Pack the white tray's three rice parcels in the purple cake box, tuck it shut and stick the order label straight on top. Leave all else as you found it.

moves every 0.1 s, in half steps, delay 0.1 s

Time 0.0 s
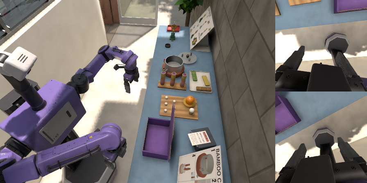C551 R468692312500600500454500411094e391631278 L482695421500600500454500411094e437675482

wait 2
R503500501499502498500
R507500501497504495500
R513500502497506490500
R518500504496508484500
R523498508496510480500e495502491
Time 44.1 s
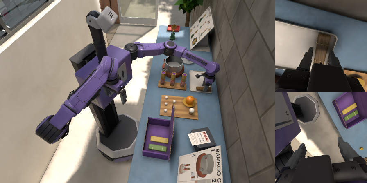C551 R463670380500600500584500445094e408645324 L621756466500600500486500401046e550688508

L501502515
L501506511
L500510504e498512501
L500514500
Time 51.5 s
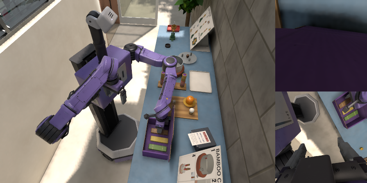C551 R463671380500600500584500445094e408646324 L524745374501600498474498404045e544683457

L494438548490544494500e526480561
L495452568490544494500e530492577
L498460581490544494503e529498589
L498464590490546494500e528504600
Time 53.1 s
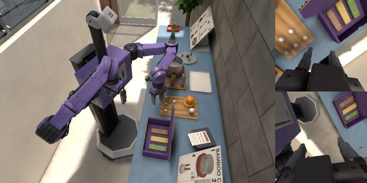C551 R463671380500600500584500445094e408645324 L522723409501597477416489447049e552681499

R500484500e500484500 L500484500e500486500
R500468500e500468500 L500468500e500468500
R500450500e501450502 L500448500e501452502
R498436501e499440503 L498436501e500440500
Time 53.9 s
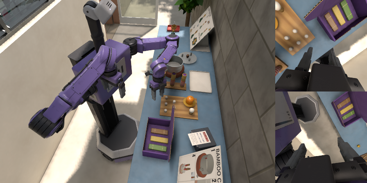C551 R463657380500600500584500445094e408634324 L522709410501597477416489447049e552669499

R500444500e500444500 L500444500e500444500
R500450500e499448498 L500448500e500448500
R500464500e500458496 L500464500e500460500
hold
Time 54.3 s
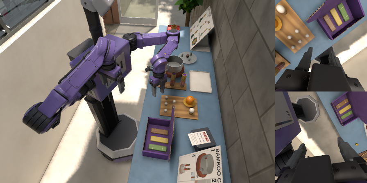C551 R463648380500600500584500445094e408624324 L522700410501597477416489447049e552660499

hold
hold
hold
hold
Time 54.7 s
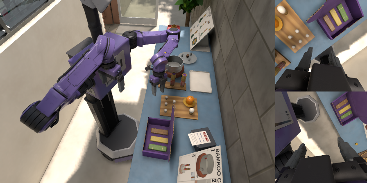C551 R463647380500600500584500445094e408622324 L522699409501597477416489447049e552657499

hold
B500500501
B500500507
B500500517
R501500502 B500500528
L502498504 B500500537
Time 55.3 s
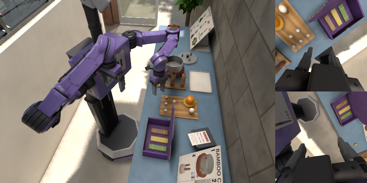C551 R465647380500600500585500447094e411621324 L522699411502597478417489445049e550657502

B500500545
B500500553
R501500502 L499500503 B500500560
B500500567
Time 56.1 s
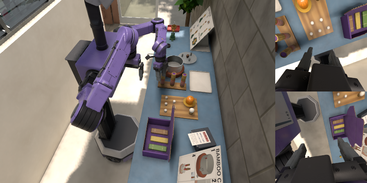C551 R486647396500600500598500478094e453621324 L530699444509597479440489421049e526657539

B500500584
B500500584
B500500583
B500500580
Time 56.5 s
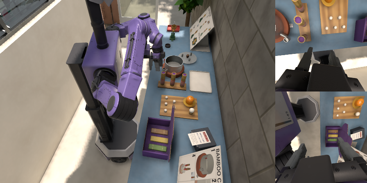C551 R497646410500600500600500502094e483621333 L528699468514597482461489409049e501657559

B500500577
B500500572
B500500567
B500500560
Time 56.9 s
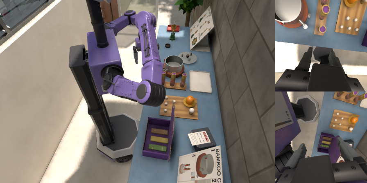C551 R504646427500600500597500525094e508621348 L521699490518597486482489402049e474657572

B500500553
B500500545
B500500536
B500500526
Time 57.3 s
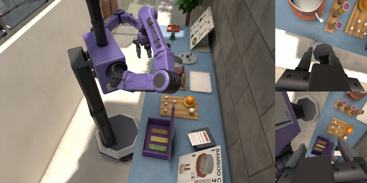C551 R506646439500600500592500540094e523621362 L513699504520597489498489401049e454657578

L501500497 B500500517
R500500496 L503500496
B493500502
B480500499
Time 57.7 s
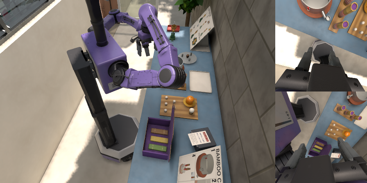C551 R507646443500600500589500545094e528621367 L510699508520597490504489401049e447657579

B465500500
R486496494 L488494495 B453500500
B444500500
B440500500
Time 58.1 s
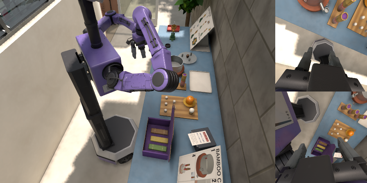C551 R496647437499600500589501545094e516621361 L500699502520597490504489401049e436657573

B442500500
B449500501
B460500501
B473500500
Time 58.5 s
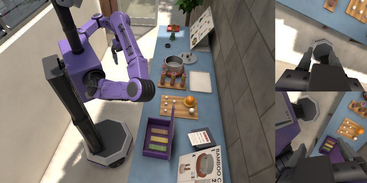C551 R473646425500600500589500545094e495621350 L477699491521597490504489401049e414657562

hold
B498500494
B501500484
B500500471
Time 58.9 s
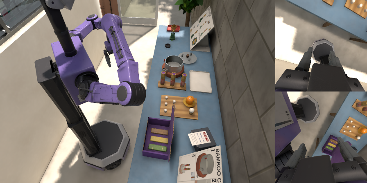C551 R467646422500600500589500545094e488621347 L471699488521597490503489401049e408657559

B500500459
L494496494 B500500449
R497500495 L497498495 B500500440
B500500433
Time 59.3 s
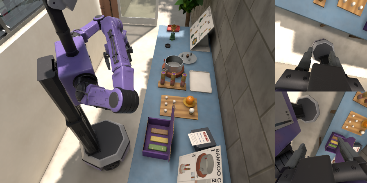C551 R466646414500600500594500535094e479621337 L477699479519597488492489401049e423657556

L504502500500502500500 B500500427
R499500498 L502500499 B500500423
B500500420
B500500419
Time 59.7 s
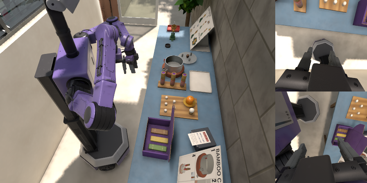C551 R462647399500600500599500515094e457621320 L486699460516597484471489405049e449657547

B500500420
B500500424
B500500429
R501500502 B500500435
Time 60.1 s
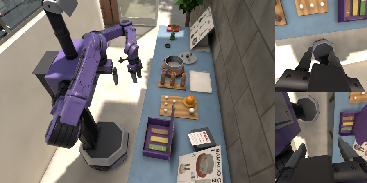C551 R453647383500600500600500491094e430621308 L490699437512597481450489414049e474657530

B500500443
B500500453
B500500464
B500500475
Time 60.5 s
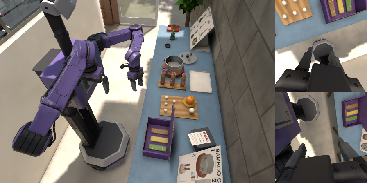C551 R444647373500600500597500474094e409622303 L490699420508597479436489424049e491657515

R502500504 L502500504 B500500487
L500500504500498500500
hold
R501498502
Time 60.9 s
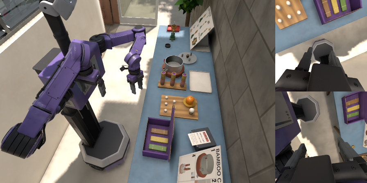C551 R441647371500600500595500470094e403621303 L490699415507597479432489427049e495657510

hold
hold
R500500500
hold
hold
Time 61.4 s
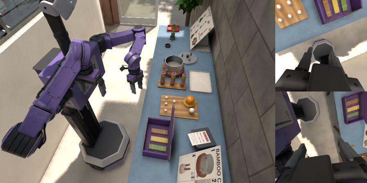C551 R442646371500600500595500470094e403621303 L490699416508597479433489427049e494657510

R526516484502500499496 L525500496496512497500
R553532467504498498491 L552502491495526496500
R583550447506496499500 L577502486492536493500e496530509
R600560438506496499495 L588504483491542491500e497534499
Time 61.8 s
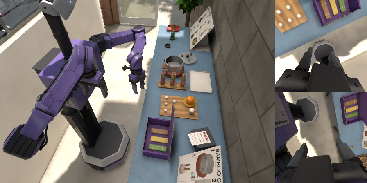C551 R446649368500600501595500470085e404623302 L494699415507597476427489432049e494658511

R608564431506496499500 L593504482491544491500e498536501
R610566430505496497495 L591504483491546491497e500532496
R608566431507496496500 L589504484490546490500e502528487
R610566430507496496495 L589502484490546490500e504526482
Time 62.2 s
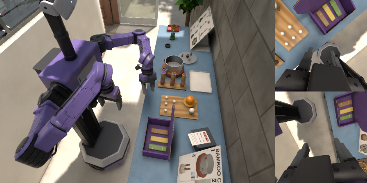C551 R464660358500600505596501473075e408633299 L509700412504595470412489453046e494663510

R610568430507496496500 L591502483488546490500e506524477
R611568427507496496495 L591504483488546490500e506528472
R612568429507496496500 L591504483488544490500e508524464
R612568429506496494495 L589502484490544490500e510520459
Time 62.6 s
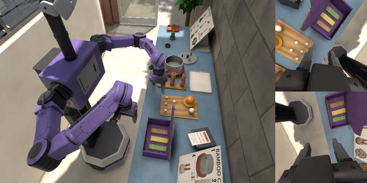C551 R482670346501599510597502475065e413642298 L524700409500593463403492479046e495667507

R610568430504496495500 L589502484490544490500e510518451
R610568430504496495495 L586504484490546490500
R610566430507496496500e559546525 L581508482490542490500
R613566431507496496495e563546534 L569514481491538491500
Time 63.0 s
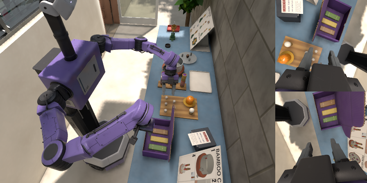C551 R500681335502599514597501478055e421649300 L539701407495591459400496505046e497670499

R613566431507496496500e573542543 L547526477494526494500
R611568432506496494495e577536554 L524536478
R607568434506496494500e582530565 L508530482
R600572440504498495500
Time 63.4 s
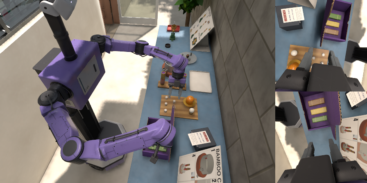C551 R518692323502598518598501480045e433656307 L546705403491590457402499519046e498672490

R572572461503498496500
R543566484
R519546497
hold
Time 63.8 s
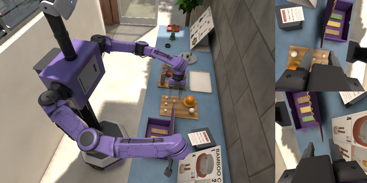C551 R529704317503598521598501482045e445659317 L547707403492590457402500519046e498673489

hold
hold
hold
R502514504500500500486 L499512494500500500485
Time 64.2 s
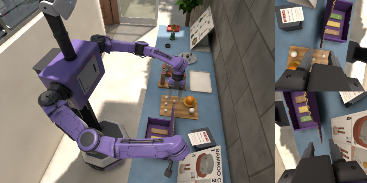C551 R530706317504598520598500482045e445660318 L546706402492590457402500519046e498673489

R500528504500500500481 L495526487500500500479
R499542507 L493538479
R501546506 L492544477
R502546508 L495542478
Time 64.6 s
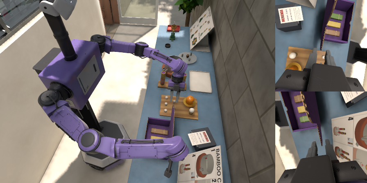C551 R530710318504598520598500481026e445662318 L546710400492590457402500519025e497674488

R503540510 L495538482
R502526508 L499526489
R500514504
L499504498
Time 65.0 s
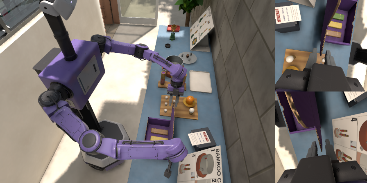C551 R530716319504598520598500481026e445665318 L545716398492590457402500519025e497676486

R497502499500500500474 L497500499500500500474
Le497508499
L500500500
hold
